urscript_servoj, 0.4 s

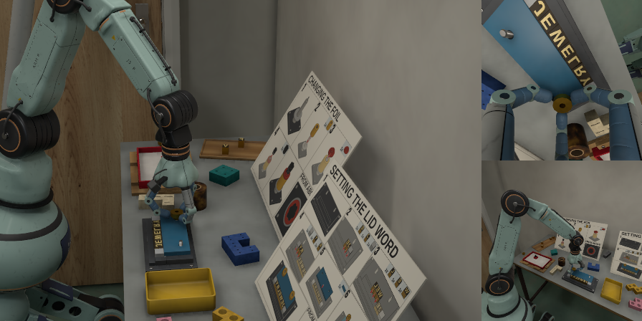R joints 41 8 117 11 46 -161, 297 -255 43, 0 0 -100, -41 91 0, 32, tips 0 -24 132, 20 12 132, -21 12 132. Torso joints 136. Base. Camera 182 -1805 901, 15 89 -42, 99 -16 1
servoj([0.7070, 0.1370, 2.0492, 0.1895, 0.8069, -2.8173])
rq_move(198)
set_thumb([0.000, -0.024, 0.132])
set_index([0.020, 0.012, 0.132])
set_middle([-0.021, 0.012, 0.132])
set_torso([0.136])
set_base([0.000, 0.000, 0.0000])

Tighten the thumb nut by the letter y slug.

servoj([0.7057, 0.1373, 2.0487, 0.1907, 0.8089, -2.8496])
rq_move(202)
set_thumb([0.000, -0.022, 0.132])
set_index([0.018, 0.010, 0.132])
set_middle([-0.019, 0.011, 0.132])
